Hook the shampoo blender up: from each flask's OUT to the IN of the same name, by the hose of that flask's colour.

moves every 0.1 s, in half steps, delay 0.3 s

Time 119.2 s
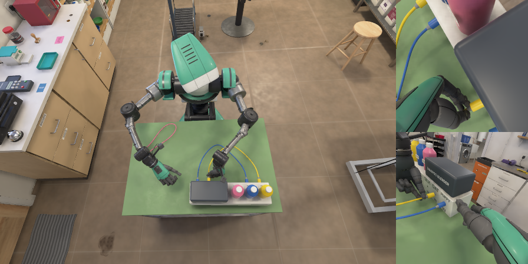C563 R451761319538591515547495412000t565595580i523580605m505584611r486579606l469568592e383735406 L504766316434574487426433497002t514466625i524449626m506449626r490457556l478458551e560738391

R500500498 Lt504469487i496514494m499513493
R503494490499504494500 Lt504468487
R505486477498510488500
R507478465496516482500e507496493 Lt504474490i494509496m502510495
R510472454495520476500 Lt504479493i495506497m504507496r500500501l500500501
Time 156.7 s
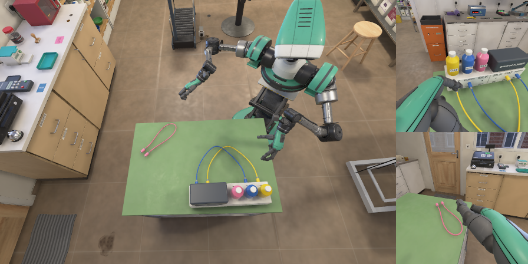C563 R477728416496581441400495501000t564595579i523580605m504584611r487579606l469568592e512719527 L574729342440580501488489599096t515512623i523396625m506394626r490460566l478461560e669737366

B505462582
B505462583
B505462583
B504463581
B504464577
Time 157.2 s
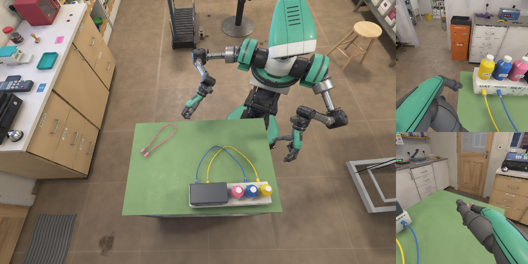C563 R485728385512581442404495474000t564595579i523580605m504584611r487579606l469568592e490719502 L598729339442580485462489592096t515512623i523396625m506394626r490460566l478461560e683737387

B503467572
B503470565
B502475556
B502479546
B501484535
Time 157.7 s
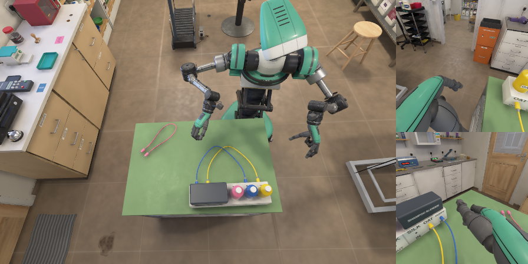C563 R502728356527581448414495449000t564595579i523580605m504584611r487579606l469568592e474719469 L623729343449580470438489578096t515512623i523396625m506394626r490460566l478461560e692737412

B501489524
B501494512
B500497504
B499496500
B498491501
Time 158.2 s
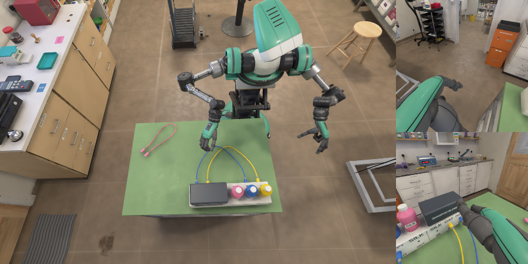C563 R513728344534581452422495438000t564595579i523580605m504584611r487579606l469568592e470719450 L634729347453580463428489569096t515512623i523396625m506394626r490460566l478461560e693737427

B498486502
B497481503
B496477503
B495472504
B495468505
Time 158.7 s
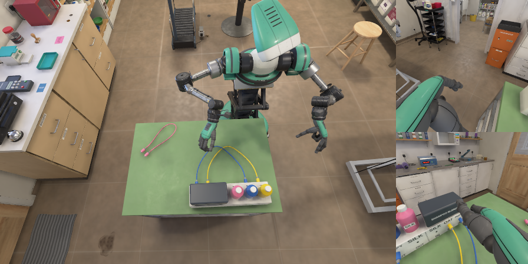C563 R510728344534581452422495437000t564595579i523580605m504584611r487579606l469568592e467719449 L631729348453580463428489568096t515512623i523396625m506394626r490460566l478461560e690737428

B495465506
B494461506
B493457507
B492453507
B492451508
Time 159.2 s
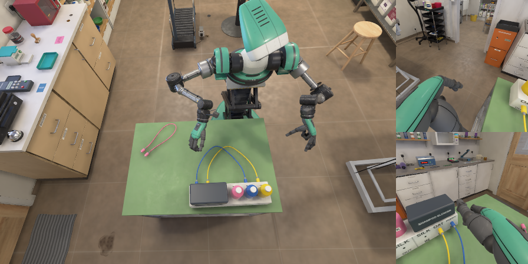C563 R497728344535581452423495436000t564595579i523580605m504584611r487579606l469568592e453719449 L618729351454580462427489567096t515512623i523396625m506394626r490460566l478461560e677737432

B492448508
B492445509
B491443509
B490441509
B490439510
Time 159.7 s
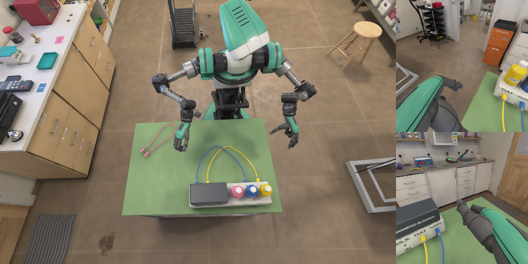C563 R476728345536581453425495434000t564595579i523580605m504584611r487579606l469568592e430719448 L597729354455580461425489565096t515512623i523396625m506394626r490460566l478461560e654737437

B490437510
B490436510
B490436510
B490435510
B490435510
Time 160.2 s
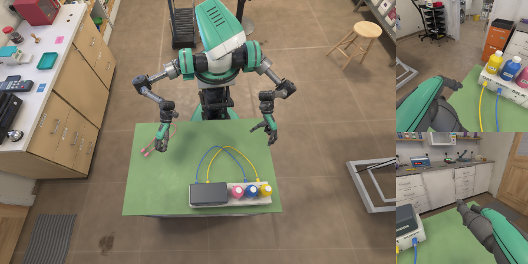C563 R450728345538581455427495431000t564595579i523580605m504584611r487579606l469568592e401719446 L570729358456580460423489562096t515512623i523396625m506394626r490460566l478461560e626737443

B490435510
B490436510
B490437510
B490438510
B491440510
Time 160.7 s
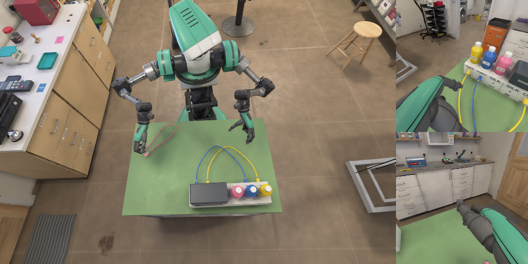C563 R424728343539581456430495429000t564595579i523580605m504584611r487579606l469568592e369719443 L545729361458580458421489560096t515512623i523396625m506394626r490460566l478461560e594737448

B491441509
B491444509
B491446509
B492449508
B492451507
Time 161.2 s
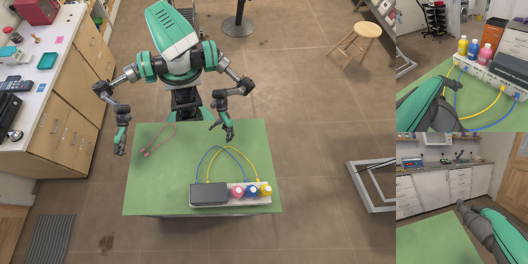C563 R396728341541581457432495426000t564595579i523580605m504584611r487579606l469568592e340719439 L515729363459580457418489557096t515512623i523396625m506394626r490460566l478461560e564737451

B493455507
B493459507
B494462506
B494466505
B495470505
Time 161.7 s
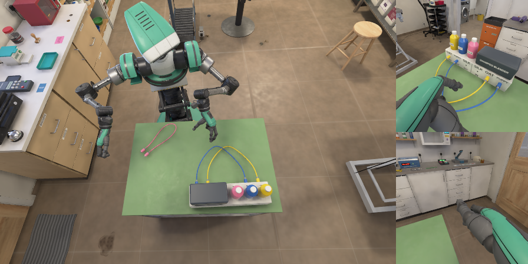C563 R375728339542581459435495424000t564595579i523580605m504584611r487579606l469568592e315719435 L493729364461580455417489554096t515512623i523396625m506394626r490460566l478461560e539737454

B496474504
B497478503
B498483503
B498488502
B499493501
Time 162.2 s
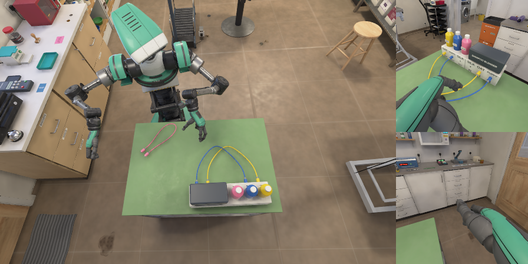C563 R361728337543581459436495423000t564595579i523580605m504584611r487579606l469568592e299719432 L480729365461580455416489553096t515512623i523396625m506394626r490460566l478461560e523737455

B499497500
hold
hold
hold
hold
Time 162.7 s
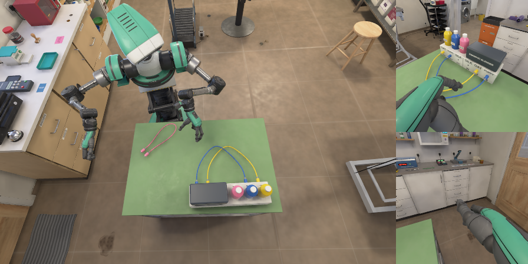C563 R358728336543581460436495423000t564595579i523580605m504584611r487579606l469568592e294719431 L476729364461580455416489553096t515512623i523396625m506394626r490460566l478461560e518737455

hold
hold
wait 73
L484506500501502496500t500489502i500505501m500506500
L464516499505504491500t500483502i500511501m500511500
L437528498510508487500t500484501i500510500m500511500
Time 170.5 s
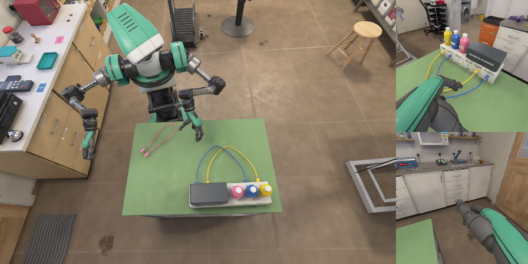C563 R358728336543581460436495423000t564595579i523580605m504584611r487579606l469568592e294719431 L476729364461580455416489553096t515512623i523396625m506394626r490460566l478461560e518737455

L421536496514510484500t500488500m500511500
L411538496514512482500t500490500i500506499m500512500
L411538498511512480500t500487500i500510500m500512500
L413538498511512480500t500486500i500511500m500512500e447492455
L411540498513510480500t500489500i500511500m500512500e443490453
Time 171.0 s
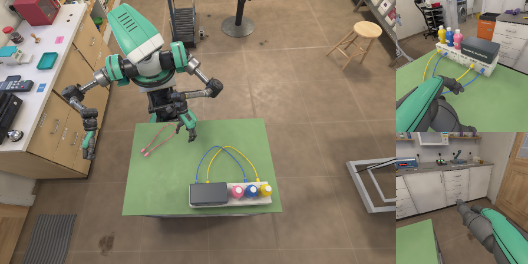C563 R358728336543581460436495423000t564595579i523580605m504584611r487579606l469568592e294719431 L465735364466586462417493556073t515495624i523408626m506406626r490460566l478461560e512738449

L409540496513510480500t500491500i500511500m500512500e435490454
L407542498513512480500t500498500i500512500m500511500
L409540498513512480500t500498500i500506500m500506500
L409542498514512482500t500501500i500501500m500501500e430470463
L407542498514510482500t500492498i500503499m500503498r500500499l501500499e434446462
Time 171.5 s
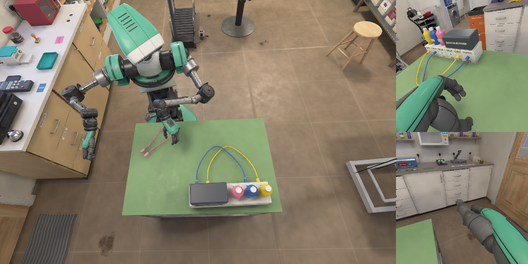C563 R358728336543581460436495423000t564595579i523580605m504584611r487579606l469568592e294720431 L443746364480595475423500563039t515478625i523423626m506425626r490460566l478461560e497736437

L411540498512510484500t500498500i500503500m500501500e435438466
L429532499507506491500t501493499i500505499m500504499e444454477
L451520498503504496500t501486496i499508498m500508498r500500497l500500498e460468487
L476510501t500502500i501500500m500499500r500500501l500500501e481484494
L492504501i501497501r500500501l500500501e494494499
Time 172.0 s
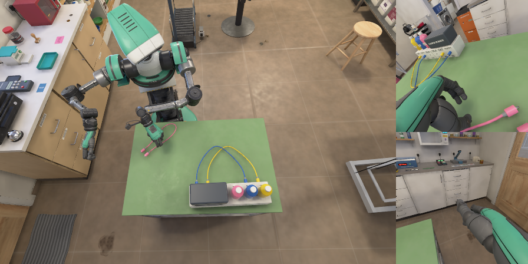C563 R358728336543581460436495423000t564595579i523580605m504584611r487579606l469568592e294719431 L420757364494599488429505571026t515473624i523431625m506432625r490460566l479461560e479727427

hold
hold
L495514495
L486528486500498500500
L477546479e469510496
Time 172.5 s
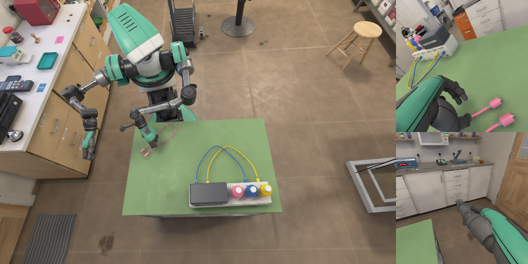C563 R358728336543581460436495423000t564595579i523580605m504584611r487579606l469568592e294719431 L413760363496599489431505572026t515473624i524432625m506432625r490460566l479461560e474723426

L472556475500498500500e463500495
L479554479e469502498
L486542484498498500500
L493530493
L496520499
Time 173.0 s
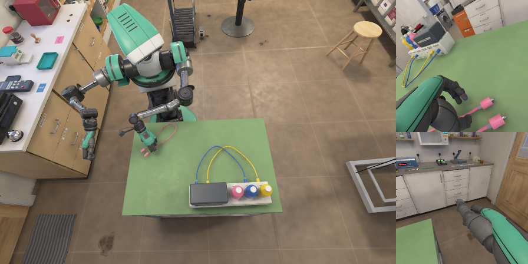C563 R358728336543581460436495423000t564595579i523580605m504584611r487579606l469568592e294720431 L410768360497599490430505571028t515475624i524432626m506432625r490460566l479461560e468724425

hold
L500504502
hold
hold
L502504500t500499501i500504500m500502500
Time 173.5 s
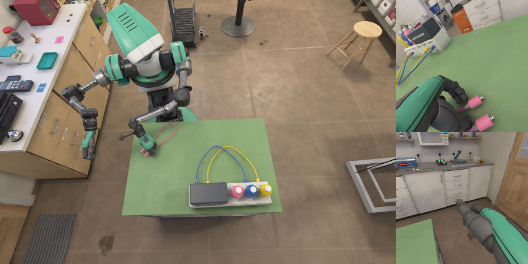C563 R358728336543581460436495423000t564595579i523580605m504584611r487579606l469568592e294719431 L407775357496599489429505570027t515474624i524432626m506432625r490460566l479461560e464726425

Lt500497501i500506500m500504501
L502506500t500496501
Lt500495500i500506500m500505500
Lt500494500i500506500m500506500
Lt500493500i500506500m500506500
Lt501493500i500506500m500506500
L504508499t501492499i500506499m500506499
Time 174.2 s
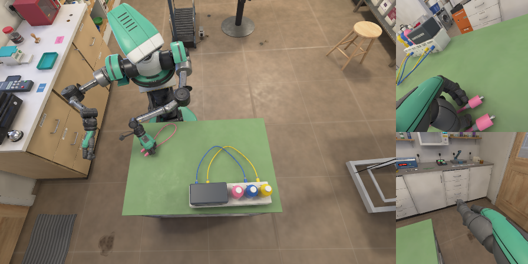C563 R358728337543581459436495423000t564595579i523580605m504584611r487579606l469568592e294719431 L407775357496599489429505571021t515473625i524438626m506436626r490460566l479461560e465726425

Lt500492499i500507500m500506500
Lt500492499m500505500
Lt500497499i499500499m500505500
Lt500498499m500506500
Lm500506500
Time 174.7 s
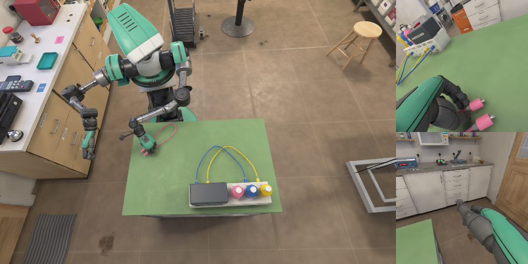C563 R358728337543581459436495423000t564595579i523580605m504584611r487579606l469568592e294719431 L407775357496599489429505571006t515466625i525446626m506445625r490460566l479461560e465726425

Lt500495499i500502500m500502500
L498502502t501485495i499507498m499504497r500500499l500500499
L498494502t502475491i498511496m499508494r500500497l501500497
L500476502t503468487i496514494m498512493
L500458500t502477492i497510496m499509495r500500497
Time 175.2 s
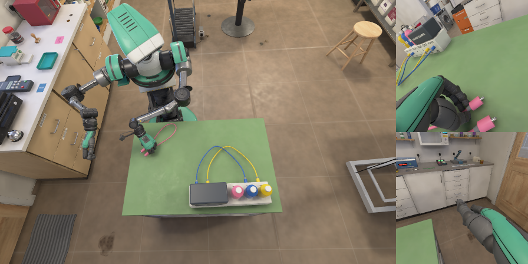C563 R358728336543581460436495423000t564595579i523580605m504584611r487579606l469568592e294719431 L408775357497599488429506570005t515468625i524446625m507450626r490460566l479461560e465726425

L500456500t501485496i498507498m498505498r500500497l501499497
L500468502t501485495
L500482500r500500497
Lt501483495i498508497m499506497r500499497l500500498
Ll500500498
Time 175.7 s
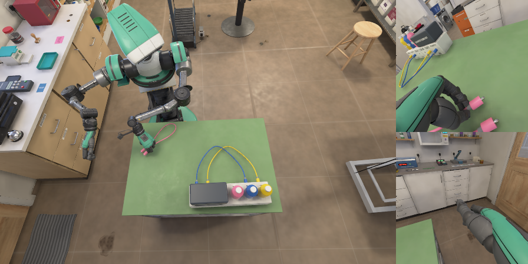C563 R358728336543581460436495423000t564595579i523580605m504584611r487579606l469568592e294719431 L408769357497599489429505570001t515465625i524447626m508450625r490460562l479461556e465724425

Lr500499497l500500498
L502498502m499507497l500499498e504492499
L512490502498496502500r500499498e514480498
L525478505499492506500e530472500
L541462507497488510500r500499499l500499499e547474504
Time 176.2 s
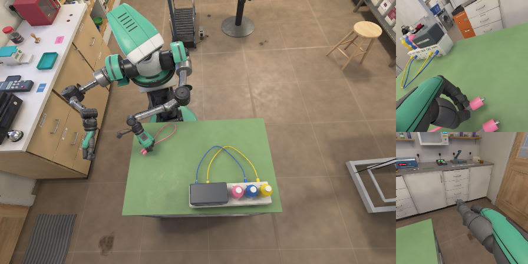C563 R358728336543581460436495423000t564595579i523580605m504584611r487579606l469568592e294719431 L408766357496599489429505570002t515465625i524447626m507449625r490459558l479460553e465723425

L556454509496484513500r499498499e557482506
L564450510494482513500e566488511
L566456511494482515500e564492514
L570466511492480515500t502480493i498510496m498508496
L576478512490478515500t501483495i498509497m498507497
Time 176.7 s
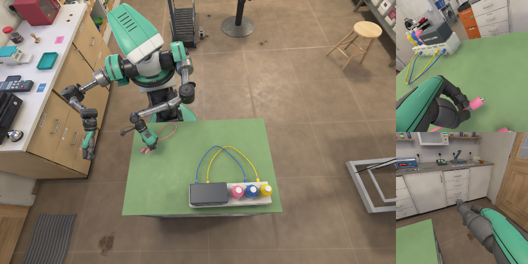C563 R358728336543581460436495423000t564595579i523580605m504584611r487579606l469568592e294719431 L415760358491599486424503565002t515465625i524447626m507449626r490458556l478458551e474717425

L582490513488478514500
L586492513486476514500m500507496
L586494513486476516500t502482494m500507496e574510539
L584494513486476516500e570508543
L584494513486478516500e565510546
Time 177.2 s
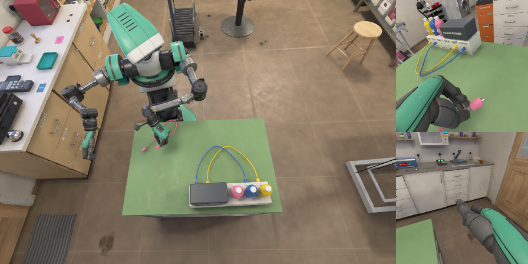C563 R358728336543581460436495423000t564595579i523580605m504584611r487579606l469568592e294719431 L433752361481595475414496550002t514466626i524448626m505449626r490457556l478458551e492718431

L584494513486478516500e561510550
L584496513488476516500
L582496511488476514500
L568496509489482512500
L547498508491488507500
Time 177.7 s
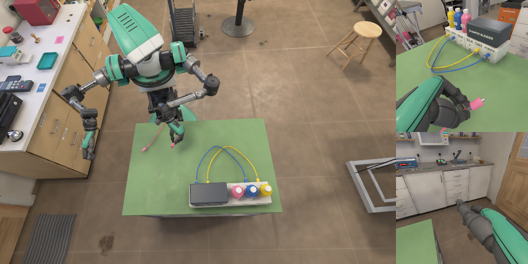C563 R358728336543581460436495423000t564595579i523580605m504584611r487579606l469568592e294719431 L455750363475587458406488533002t515465626i524448626m506450626r490457556l478458551e510721442

L525498505497492504500
hold
L500498500500500500500
hold
B500501499
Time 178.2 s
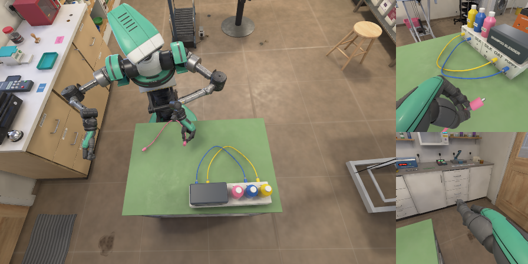C563 R358728336543581460436495423000t564595579i523580605m504584611r487579606l469568592e294719431 L470750365474581448404482521002t515465626i524448626m506450626r490457556l478458551e519723452

L500500500 B502509490
B505523473
B509539455
B512550442
B514555437
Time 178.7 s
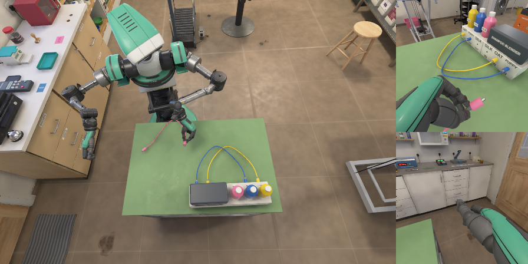C563 R357728337543581459436496424000t564595579i523580605m504584611r487579606l469568592e295719432 L470749365473581448404482521002t515465626i524448626m506450626r490457556l478458551e520723451

B514552439
B511543449
B507529465
B503514483
B499508492
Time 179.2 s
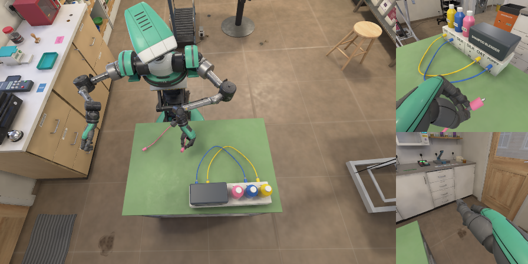C563 R352727348534581452422495437000t564595579i523580605m504584611r487579606l469568592e308719453 L468749353463581454410481539002t515465626i524448626m506450626r490457556l478458551e532723429

B496513488
B493525477
B492537467
B490546460
B489552454
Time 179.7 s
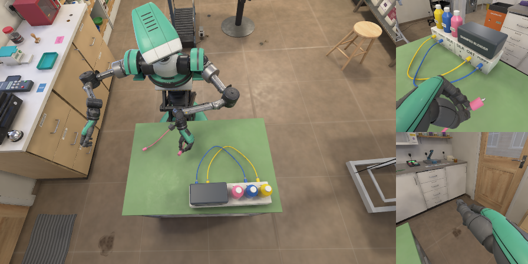C563 R348729353530581449417496444000t564595579i523580605m504584611r487579606l469568592e314719461 L464749349461581457413482546002t515465626i524448626m506450626r490457556l478458551e536723420

B488555450
B488557448
B488556448
B489554451
B490548456
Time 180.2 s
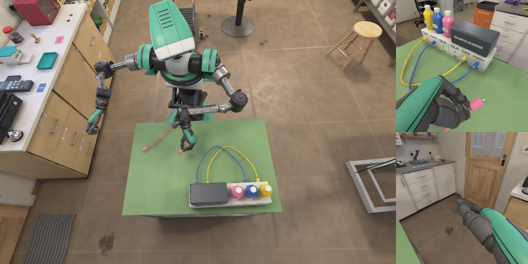C563 R353728371523581445410495456000t564595579i523580605m504584611r487579606l469568592e334719483 L467749351454581463421482558002t515465626i524448626m506450626r490457556l478458551e547723410

B491541463
B493532471
B495522480
B497510490
hold
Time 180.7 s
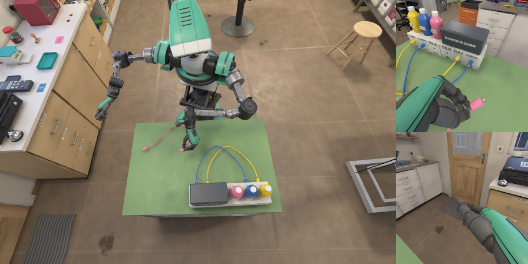C563 R360728391513581442404495472000t564595579i523580605m504584611r487579606l469568592e359719505 L469749352449581471431481570001t515465626i524448626m506450626r490457556l478458551e557723397

hold
hold
hold
hold
hold
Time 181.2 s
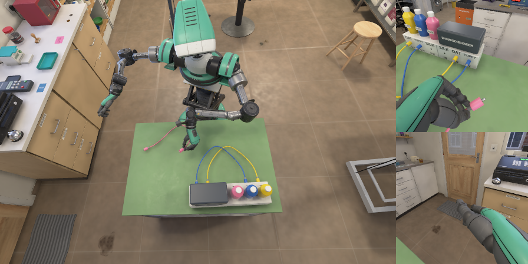C563 R361728395511581442403495475000t564595579i523580605m504584611r487579606l469568592e365719509 L468749352448581473434482573002t515465626i524448626m506450626r490457556l478458551e559723394

hold
hold
hold
hold
R519502491500496498500 L515500494500496502500
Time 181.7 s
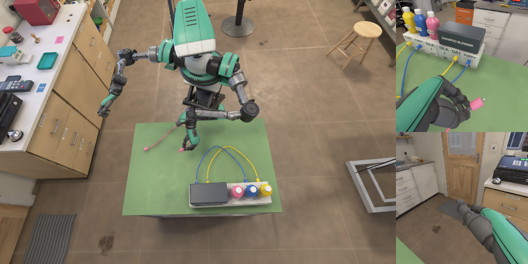C563 R361728395511581442403495475000t564595579i523580605m504584611r487579606l469568592e365719509 L469749352448581473434482573002t515465626i524448626m506450626r490457556l478458551e559723394

R538508481498490498500 L535502487501490504500
R564512467496484497500 L560504478501484506500
R581516459496480497500 L577506472501480506500
R593518453495478495500 L585506468501478508500
R595518453493478495500 L585508468501476508500e558494527
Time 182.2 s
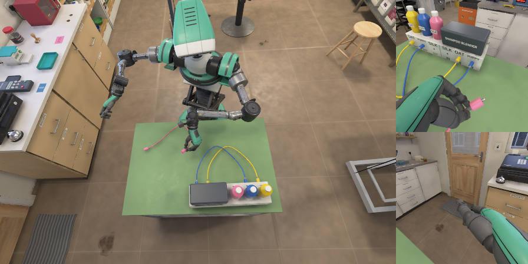C563 R366729392514580442404496471000t564595579i523580605m504584611r487579606l469568592e365720507 L473750350448580471431480570001t515465626i524448626m506450626r490457556l478458551e562724395

R593518453493476495500 L585508468501476508500
R591518456495476495500e510516452 L585506468501476508500
R589518454495478493500 L587506468503476508500
R591516454493478493500 L587506468503476508500
R592520451493476495500 L585506468501476506500
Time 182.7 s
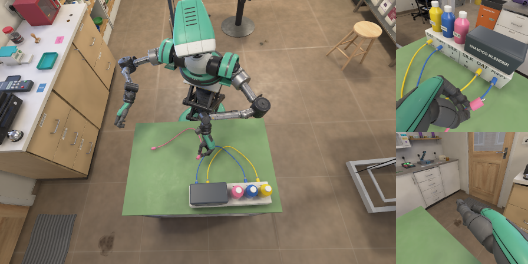C563 R390734380529576443412498453000t564595579i523580605m504584611r487579606l469568592e366725496 L494752342449577461420474555002t515465626i524448626m506450626r490457556l478458551e576724401

R594520451493476495500 L585506468501476506500
R594518451493478495500e525520444 L583506469501476508500
R593518453493478495500e527516446 L581510469501478508500
R593518453493476495500e531518445 L571518472503482508500
R593518453495476493500e537520445 L561526474507484507500
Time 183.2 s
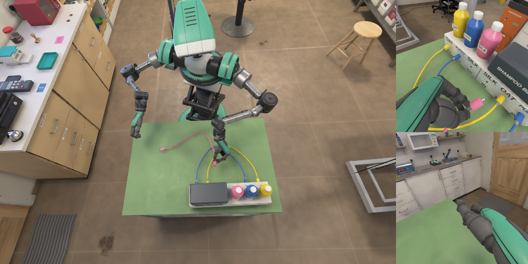C563 R414738368545572447424500436000t564595579i523580605m504584611r487579606l469568592e371731482 L516753333453574452413468536002t515465626i524448626m506450626r490457556l478458551e587723408

R590518452495478493500e541520444 L551534475509488505500
R590518452493478495500e543516446 L545536478509490505500
R589518454493478495500e544516450 L536530483507492505500
R587516454493478495500e546512451 L527520488504494503500
R587516454493480495500e550510451 L513510494502498502500
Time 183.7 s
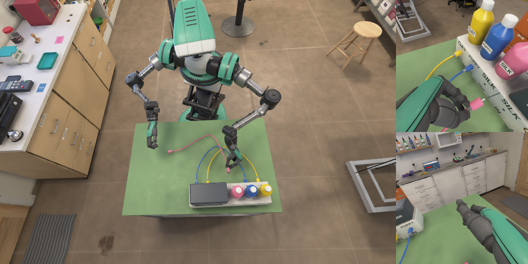C563 R439743356559567454438500421000t564595579i523580605m504584611r487579606l469568592e379736468 L532760326455574449411461522002t515465626i524448626m506450626r490457556l478458551e592722413

R589516454493480495500e556508450
R592518451495478495500e560506452
R592518451495478495500e566502451
R590520452495484495500e570500452
R587516454496490497500e573498456
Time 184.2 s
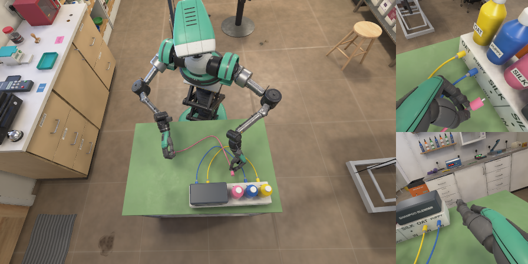C563 R462747344569562463455498411000t564595579i523580605m504584611r487579606l469568592e392739455 L537764324455574450411458518002t515465626i524448626m506450626r490457556l478458551e593722414

R572512464498494498500e566496465
R553508475e549496477
R524504487
R507502495
hold
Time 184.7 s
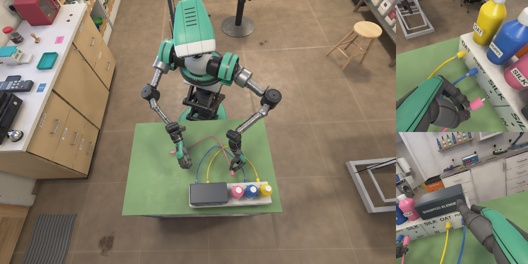C563 R484752333575559471466497406000t564595579i523580605m504584611r487579606l469568592e409738443 L537764324455574450411458518002t515465626i524448626m506450626r490457556l478458551e593722414

hold
L502500498506500499500
L501500494512500500500
L501502490518500502500
L502502488522500501500
